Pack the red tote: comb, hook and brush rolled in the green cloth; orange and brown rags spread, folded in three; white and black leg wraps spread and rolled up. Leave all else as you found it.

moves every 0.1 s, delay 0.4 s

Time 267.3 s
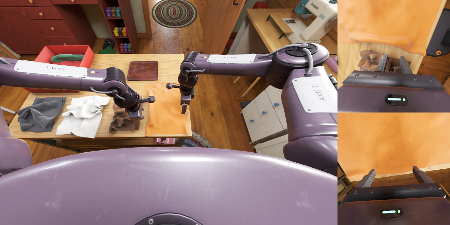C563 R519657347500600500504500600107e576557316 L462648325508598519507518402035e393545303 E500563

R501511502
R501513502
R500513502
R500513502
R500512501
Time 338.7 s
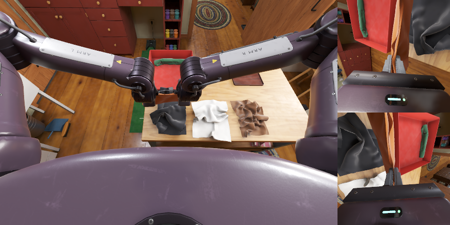C563 R514627345499582557499443582003e584537311 L477628344499582557502557418011e415538311 E500563

R508493526505500500500 L508493526505500500500
R508493529505500500500 L508493529505500500500
R507494530505500500500e497495501 L507494530505500500500e499495498
R507495531505500500500e496496501 L506495531505500500500
R506496531505500500500e495498502 L506495531505501501500
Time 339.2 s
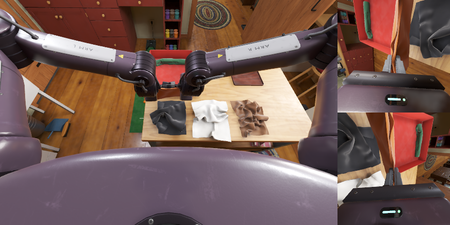C563 R517624353498579562499438579003e588537309 L480624353499579561502561421011e417537312 E500563

R505497531505500501500e494500503 L506496531505501500500
R505498531505500501500 L505497531505500500500
R505499531505500500500 L504498532505500500500
R505499531505500500500 L504499532505500500500
R503500531505500500500 L503500531505500500500
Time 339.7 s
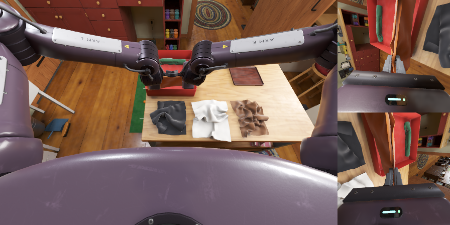C563 R520620370499573569499431573003e589536308 L483621369499573569501569427011e420536313 E500563

R503501532505500500500e487501506 L503500531505500500500
R503501532505500500500e486501506 L502500532505500500500
R502501531505500501500e487504506 L502501532505500500500
R503502530505500501500e486505507 L502502531505501500500
R503503531505500500500 L502502531505501500500
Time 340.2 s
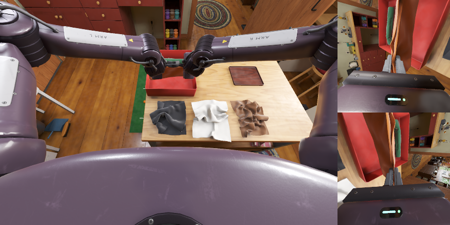C563 R522619386499566575499425566003e586537309 L485619386499566575501575434011e424538314 E500563

R502503530505500500500 L502502530505500500500e506503502
R501503528505500500500 L501503529505500500500e507503502
R501503525504500500500 L501503525504500500500
R501503520503500500500 L501504520503500501500
R501502515503500501500 L501502515503500500500
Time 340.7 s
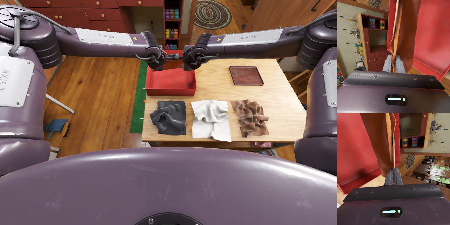C563 R523619405499558581499419558003e580540312 L486619404499558581501581442011e430541316 E500563

R501503510 L501502511502500500500
R501502506501500500500 L501502506
hold
hold
hold
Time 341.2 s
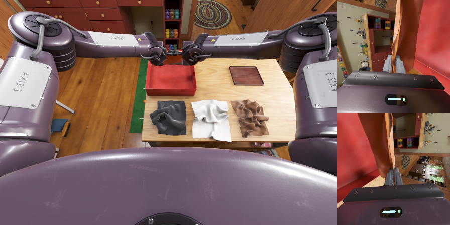C563 R523620414499553585500415553003e576544313 L486620413499553585501585447011e435544316 E500563

hold
R502501501 L502502502
R503501501
hold
R502502501
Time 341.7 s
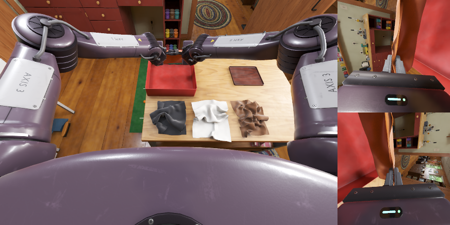C563 R523620415499553585499415553003e576544314 L486620414499553585501585447011e435544317 E500563

hold
hold
hold
R501505501 L501504502
R501511501e494508501 L501511502e494506499
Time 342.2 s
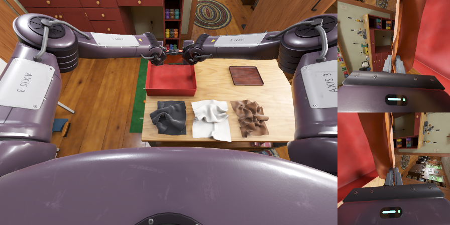C563 R523620415499553585499415553003e576544313 L486620414499553585501585447011e435545317 E500563

R501519501e494515501 L502519501e494514499
R501524501e495520501 L502524501e495518499
R501524501e495520501 L501523502e494518499
R501520501e496517501 L501519501e494515499
R501515501e496514501 L501514501e494512499
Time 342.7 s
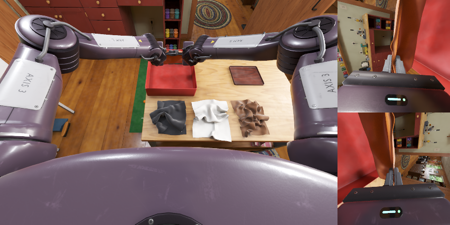C563 R523621415499553585499415553003e575544314 L486621414499553585501585447011e435546317 E500563

R502517501e496517501 L502517501e494515499
R502520500e496519501 L502520501e494517499
R501523501e496521501 L501523502e494519499
R501519501e496518501 L501520502e494517500
R501514501e497515500 L501514501e493513499
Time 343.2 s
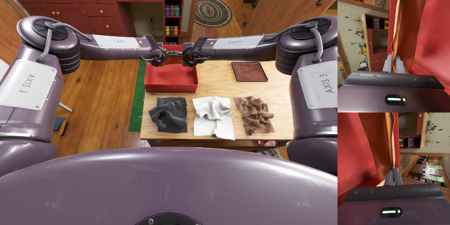C563 R523622415499553585499415553003e575545314 L486622414499553585501585447011e435546317 E500563

R501507501 L501507500
L501502501
hold
hold
hold
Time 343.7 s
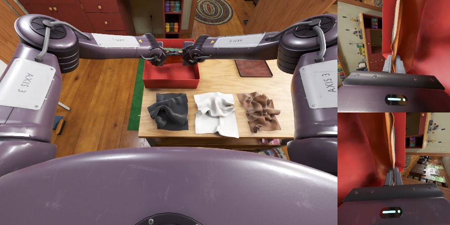C563 R523620415499553585499415553003e576543313 L486620414499553585501585447011e435544316 E500563

hold
hold
R501503503 L501502504
R501504507501500500500 L501503507501500500500
R501504511502500500500 L501504511502500500500
